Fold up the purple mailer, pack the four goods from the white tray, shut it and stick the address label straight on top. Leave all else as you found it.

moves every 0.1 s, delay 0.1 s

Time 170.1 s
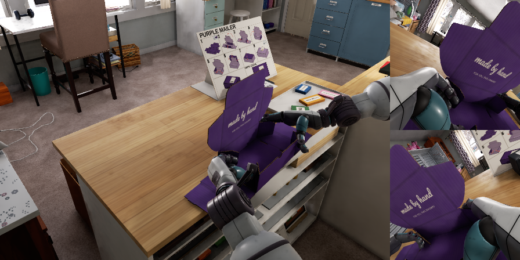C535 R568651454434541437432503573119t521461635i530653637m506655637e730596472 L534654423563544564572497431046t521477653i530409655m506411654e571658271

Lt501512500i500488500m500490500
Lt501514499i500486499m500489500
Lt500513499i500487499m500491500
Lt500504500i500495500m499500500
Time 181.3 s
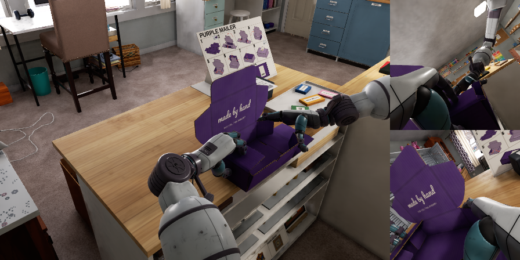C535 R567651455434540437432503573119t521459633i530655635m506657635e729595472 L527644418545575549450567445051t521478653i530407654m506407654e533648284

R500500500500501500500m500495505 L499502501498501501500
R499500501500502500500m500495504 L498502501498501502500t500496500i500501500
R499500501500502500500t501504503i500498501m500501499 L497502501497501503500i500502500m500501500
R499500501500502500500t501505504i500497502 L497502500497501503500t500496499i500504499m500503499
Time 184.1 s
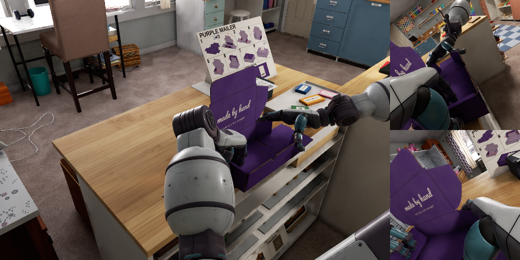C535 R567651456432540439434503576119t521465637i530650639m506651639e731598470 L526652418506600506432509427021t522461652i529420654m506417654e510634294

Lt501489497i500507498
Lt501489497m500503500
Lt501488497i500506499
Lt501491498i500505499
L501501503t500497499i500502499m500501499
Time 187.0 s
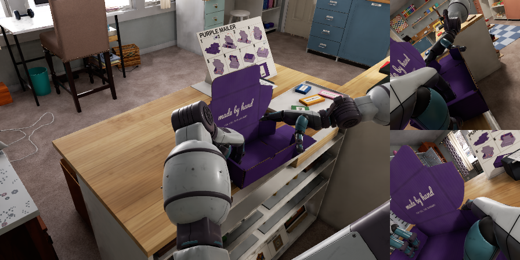C535 R567651456429540442438503578119t521465639i530648640m506649641e732604465 L524654422504600504428505431019t521459652i529422653m506418653e509634300

L499498498i500512497
L498498498t503481494
Ri500499501m500501500
hold
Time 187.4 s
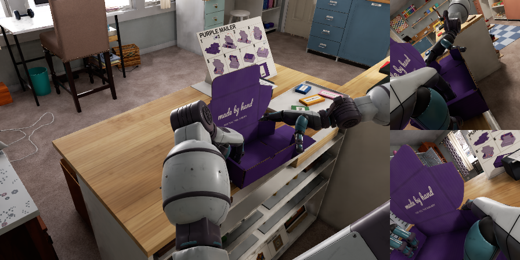C535 R567651456429540442438503578119t521465639i530648640m506649641e732604465 L524653422504600504428505431017t522458652i529422654m506419653e509633299

Lt502480494i500513496m500507498
R500500500
Rt500501501i500498501
Rm500499500 L500500500
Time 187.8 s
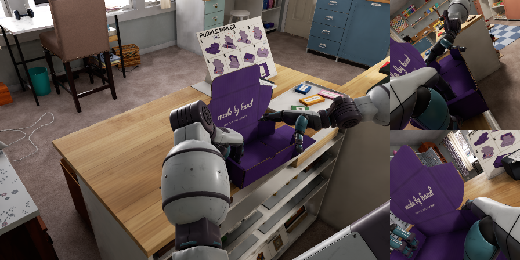C535 R567651456429540442438503578119t521465639i530648640m506649641e732604465 L524653422504600504428505431015t522457652i530424653m506420653e509633299

hold
Rm500499501 Lt502480493i500512496m500507498
hold
Rt500501501i500498502m500499501
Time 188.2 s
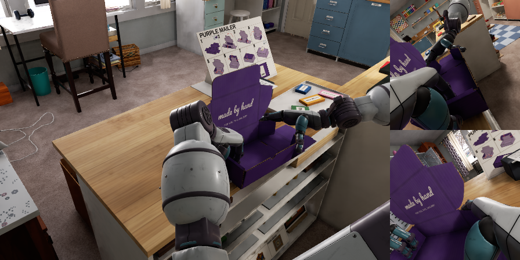C535 R567651456429540442438503579119t521466640i530647641m506648642e733604465 L524653422504600503428505431012t522456652i530425653m506422653e509633299

Rm500498501
Rt500502501i500497502m500499501
Rt500502501m500499501
Rt500502501
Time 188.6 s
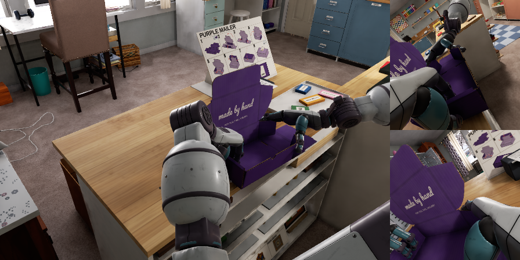C535 R567651456429540443438503579119t521467641i530647642m506647643e733604465 L524653422504600503428505431011t522456652i530426653m506423653e509633299

Rt500502501i500497502m500499501
Rt500502501
Rt500503501i500496502m500499501
Rt500504501i500495502m500498501
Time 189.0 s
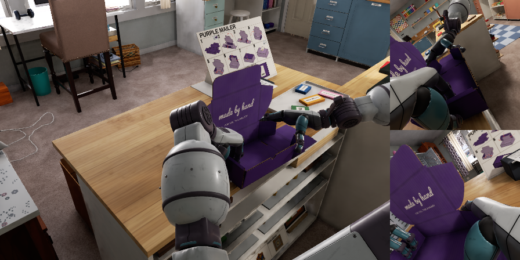C535 R567651456429540443438503579119t521468641i530646642m506646644e733604465 L524653422504600503428505431010t522455652i530426653m506423653e509633299

Rt500504502i500495503
Rt500504502i500495503m500498501
Rt500504502i500494503m500497501
Rt500506503i500494503
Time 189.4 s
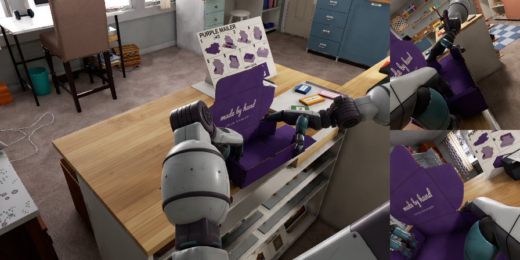C535 R567651456429540443438503579119t521471642i530643644m506644645e733604465 L523654422504600503428505431009t522455652i530427653m506423653e509633299

Rt500506503m500497502
Rt500506503i500495502m500497502
Rt500507502i500495502m500496502
Rt500508503i500494503m500495502 Lt501481493i499510497m501505499
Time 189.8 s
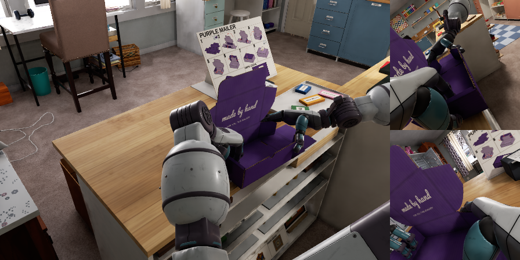C535 R567651456429540443438503579119t521474644i530641645m506642646e733604465 L523654422504600503428505431009t522455652i530427652m506424653e509633299

Rt499507503i500494503m500495502
Rt499508503i500493503m500494502
R501501500t499509504i500492504m500493503 Lt501480493
R505500504500500499500t500507503i500495503m500494503 L501501501
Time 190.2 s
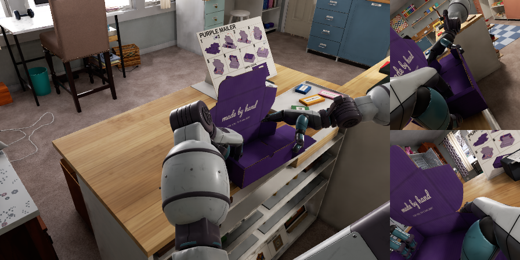C535 R567651457429540443438503579119t521475645i530640646m506641647e733604465 L523654422504600503428505431005t522453651i529429652m506426653e508633299

R509500507501500498500t500504502i500497502m500496502 L501502501i500509497m500504499
R511500509501500498500t500503501i500499500m500498500 L500502500m500506498
R512499511t499502501i500500499m499499500 L499502500i500512496
R511499510501501499500t500502501i500499501
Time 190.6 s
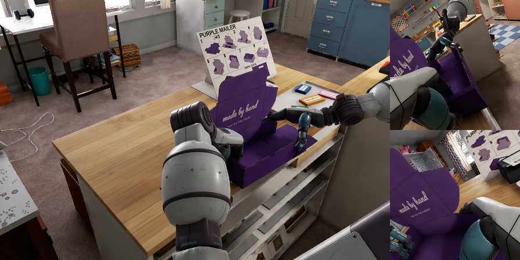C535 R571651460429542444439503579119t521477646i530639647m506638649e736599466 L524654422504600504428505431005t522452651i529428653m506425653e509633299

R509499508501501499500t501497499i500503499m500505498
hold
hold
hold
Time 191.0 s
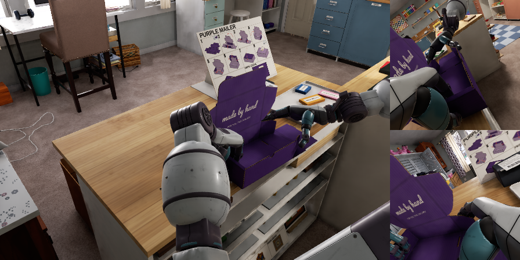C535 R573650462429544445440503580119t522474645i530642646m506643647e737596466 L524654422504600504428505431005t522452651i529429653m506425653e509633299

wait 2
L501500500t501490497i500506498m500503499
L502499501t500499500i500501500m500501500
R498500499 L504499503500501500500t500501500i500499500m500499500
R494500496 L505499504
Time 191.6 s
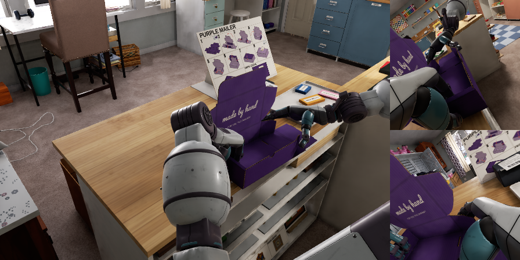C535 R573650462429544445440503580119t522474645i530642646m506643647e737597466 L525654422504600504428505431008t522454652i529427653m506425654e509634300

R490499493 L504500503500501500500i500499500m500499500
R488499492 Lt500500499i500499500m500499500
R488499492 Lt500503500i500496500m500495500
R489499492 Lt500511500i500491500m500493500
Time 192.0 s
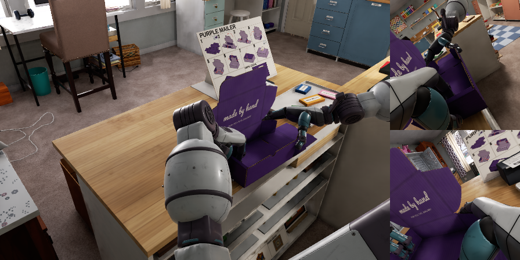C535 R569650459429544444440503580119t522473645i530643645m506643647e734601465 L525654423504600503427505432015t521459652i529425653m506422654e509634301

R488499492 Lt500510500i501490501m500494500
R488500491i500499501 Lt500508500i501491501m500496501
R490500493 L500500501t500504500i501497501
Ri500498501
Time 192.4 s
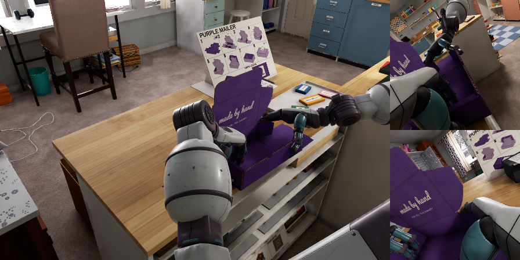C535 R564650456429543444440503580119t521473644i530644645m506643647e731606464 L525654423504600503427505432039t521474653i530414654m506415654e509634301

R498499498t500501500i500497501 Lt501496500i500499500
Ri500497501 Lt501488499i500503499m500502499
R499500499i500497501m500499500 Lt501481497i500508498m500505498
Rt501501501i500497502 Lt502474494i500512497m500507498
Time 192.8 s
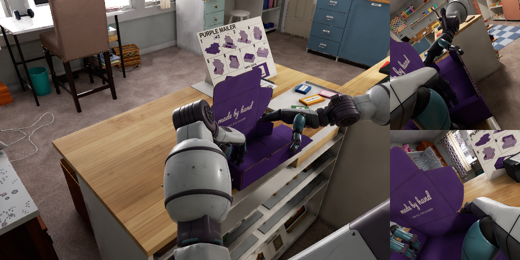C535 R564650456429544445440503580119t521473644i529643645m506643646e731606464 L525654423504600503427505432034t521471653i530418653m506417654e509634301

Rt502501501m500499501 Lt502478495
Ri501496502 Lt501485496m500505499
Lt501492498i500501500m500501500
Rt501503501i501494503 Lt500494499i500498501m500499501
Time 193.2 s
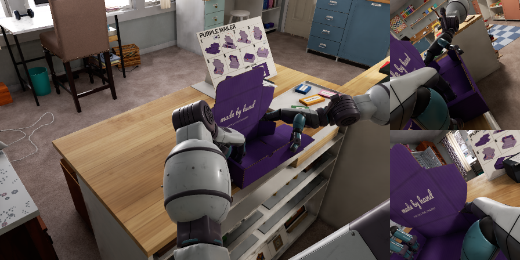C535 R564650456429543445440503580119t521472644i529644645m506643647e731606464 L525654423504600503427505432018t522462652i530425652m506422653e509634301

Ri501494503 Lt500497500i500495502m500498501
Lt500499500i500495502m500498501
Rt502503501i501493503m500500499 Lt500499500i500496501
Li500497500m500499500
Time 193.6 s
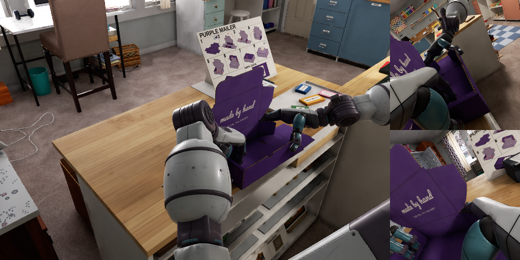C535 R564650456429543445440503580119t522473644i530644645m506643647e731607464 L525654423504600503427505432025t521466653i530420654m506420654e509634301

Rt502503501i501493503 Lt500499500i500498500
Rt502503501i501493503 Lt500499500i500498501m500499500
Rt502503501 Lt500499500
Rt500503501i500493503
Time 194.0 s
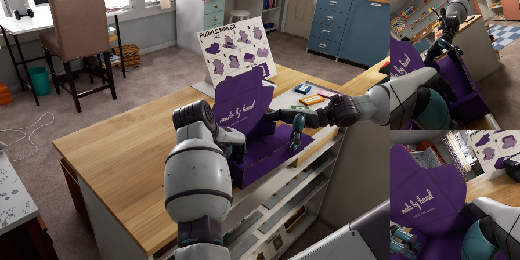C535 R564650456429544445440503580119t523474644i531643645m506643646e731607464 L525654423504600504427505432030t521468653i530416655m506419654e509634301

Rt500502501 Lt500499500
Ri500492503 Lt500498499
Rt501502501i500492503 Lt500496499i500501499
L500500500500499500500t501494499i500502499m500501500
Rt500502501i499493503 L499500499t501488497i500506498m500503499
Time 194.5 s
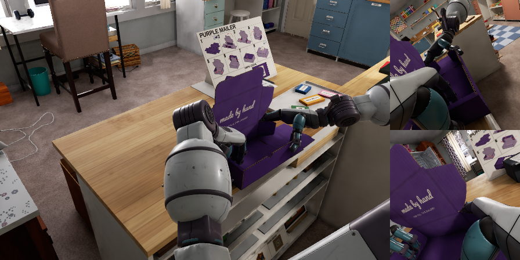C535 R564650456429543445440503580119t523474644i531642645m506643646e731607464 L525654423504600504427505431029t521468653i530418654m506418654e509634301

L498501498t502480495i499510497m500506498
L498500498t502477493i499512497m500508497
Rt499503501 L499499498
Ri500493504 L499499499t502482495i500507499m500506499
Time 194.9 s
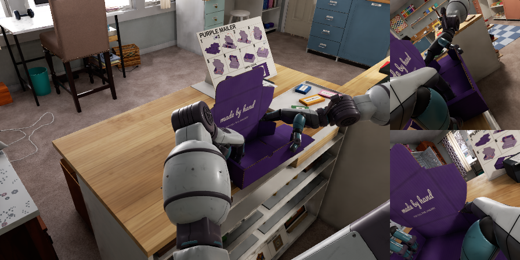C535 R564650456429543445440503580119t522473644i530642645m506643646e731606464 L524654422504600503428505431013t521459651i529427652m506424652e509633299

L499499499i500506498
L499499499t501483495i500507498m500506499
L499499499t501482495i500509498m500507498
Ri500491504 Lt501482494
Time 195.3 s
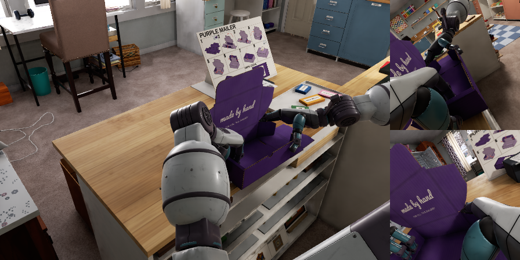C535 R564650456429543445440503580119t522474644i530644645m506643646e731607464 L524654421504600504428505431010t522457652i529428652m506425653e509633299

Rt501502501 Lt501482494i500509497m501508497
Rt502502501i501490504 Lt501481494i500510497m501508498
Li500509497
Rt502502501
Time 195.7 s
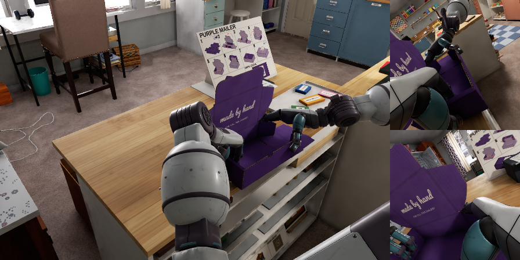C535 R564650456429543445440503580119t523473644i530643646m506643646e731607464 L524654421504600504428505431007t522456652i530430653m506427653e508633299

Rt502503501 Lt501480493m500508497
hold
Rt502503501i500491503
Lt501480493i500508497m500508497
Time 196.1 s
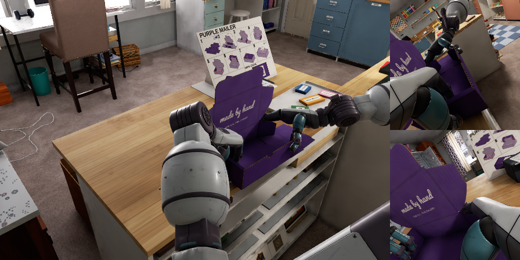C535 R564650456429543445440503580119t524474644i530642646m506643646e731607464 L523654421504600504428505431006t522456652i530431652m506429653e508633299

Rt502502501
Lt500480493
hold
Rt501502501
Rt500502501 L501501500
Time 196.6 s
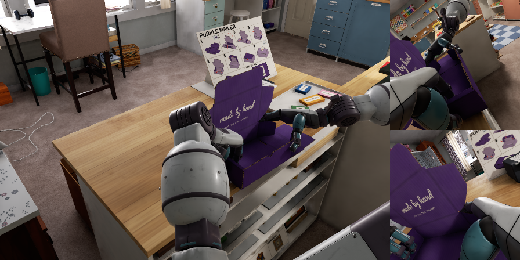C535 R564650456429543445440503580119t525473644i530642646m506643646e731606464 L523654421504600503428505431004t521455652i530431652m506429653e508633299

Ri499493503 L501502500
Rt500503501i499493503 L501503501
Ri499493504 L501504501
Rt501503501
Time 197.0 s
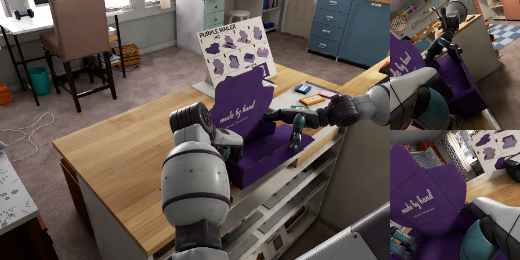C535 R564650455429543445440503580119t524473644i530643645m506643646e731607464 L524655421504600504428505431004t521455652i530431652m506429653e509633299

hold
L500502500m501508496
L500500500
L500499501
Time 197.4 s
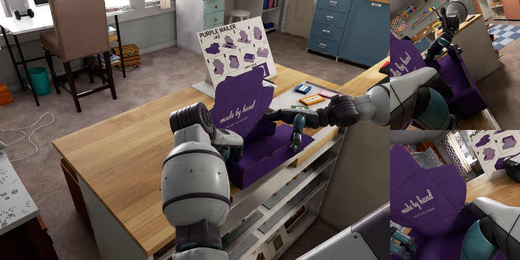C535 R564650456429543445440502580119t523474644i530644646m506643646e731607463 L523655421504600504428505431004t521455652i530431652m506429653e509633298

Ri499490504
Rt502502502i500490504
L501500500
hold
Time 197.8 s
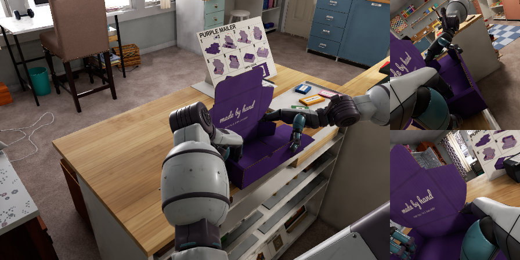C535 R564650456429543445440503580119t524471644i530642646m506643646e731607464 L523654421504600503428505431004t521455652i530431652m506429653e508633299

hold
Rt501506501 L502500501t500484495i500506498m500507497
Rt500506502 L503500502t500494498i500502499m500503498
Rt500506502i500492503 L504499503t500500499i500499500m500499500
Rt502505501 L504499503t500500499
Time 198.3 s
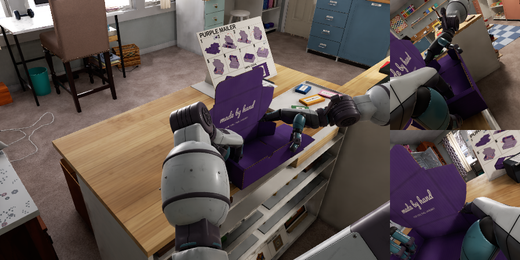C535 R564650456429543445440503580119t523473644i530642646m506643646e731607464 L524654422504600503428505431006t521457652i530432652m506430653e509633299

Lt500499499i500498500m500498500
Li500498500m500498500
Rt503503502 Lt501498499i500497500m500497500
Rt504502502 Lt501503500i500492501m500493501
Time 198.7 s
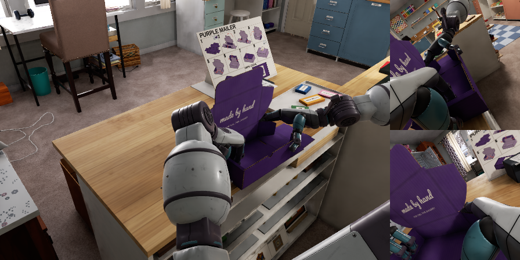C535 R564650456429543445440503580119t524475644i530643645m506643646e731607464 L524654422504600503428505431012t521461652i530429652m506427653e509633299

Lt501504500i500492502m500492501
Rt500503502 Lt501504501i500493502
hold
Rt498505501 Lt501502501i500498501
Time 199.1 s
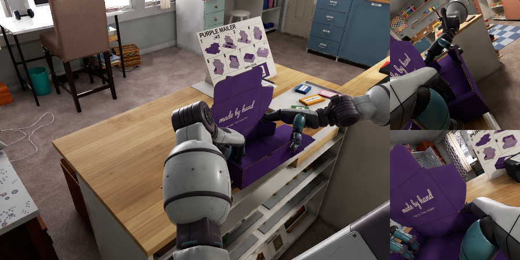C535 R564650455429543445440503580119t526472644i530642646m506643646e731607464 L525654422504600504428505431026t521466653i530420654m506419654e509633299

Lt500498500
Rt498505501 L499500500t500494500i500503500m499503501
Rt500504501 L496499499t500493500i500506500m499504501
Rt502503502 L494499498t500499500m500505500
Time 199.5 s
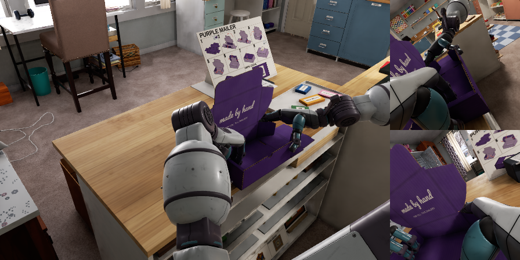C535 R564650455429544445440503580119t524474644i530642646m506643646e731607464 L524654422504600504428505431023t522464654i530421655m506420655e509633299

L494499498i500505500m500506500
L496499498i500506500m500506500
Rt499504501 Li500506500m500505500
R506501504i499493503 Li500506500m500501500
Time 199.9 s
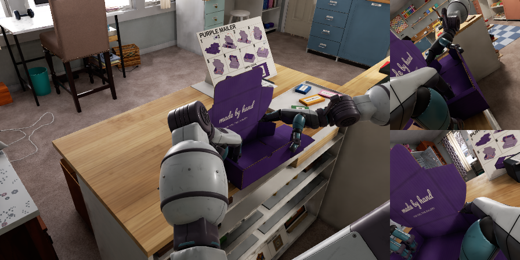C535 R564650455429544445440503580119t526473644i530642646m506643646e731607464 L522654421504600504428505431016t521464654i530428655m506427655e508633299

R515503510t498504502 Li500506499
R520505514 Lt500495499i500503499m500503499
R520508514500499500500 Lt501490498i499506497m500505498
R518509513i500499500 Lt501484496i499508497m501506498
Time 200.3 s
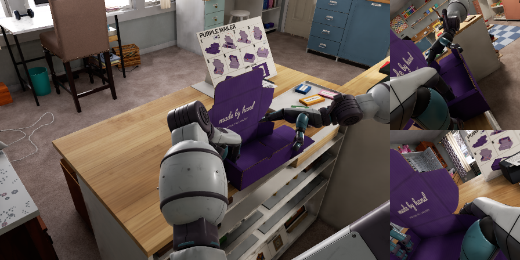C535 R570651459429544445440503580119t524475645i529636648m506643646e735600465 L522654421504600504428505431010t522461653i530433654m506429655e508633299

R516508513t499500499i500502499 Lt501484495i499509496m501506497
R511507509t498498499i500505498 Lt501486496i500510497
R505503504t498497499i500506498 Lm500506498
hold
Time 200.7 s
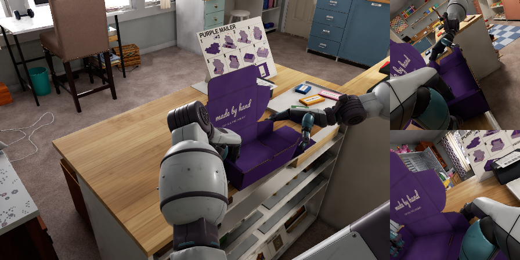C535 R575655464429544444439503579119t522476645i529639647m506643646e737596466 L522654421504600504428505431005t521458653i530434654m506431654e508633299

hold
Rt500499499
hold
hold
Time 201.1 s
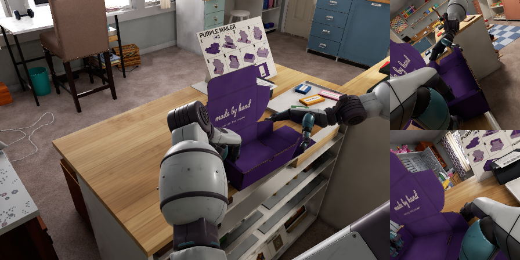C535 R575654464429544444439503579119t521474645i529642646m506643646e737596466 L522654421504600504428505431005t522458653i530435654m506431654e508633299

Re501505496
hold
Re502508493
hold
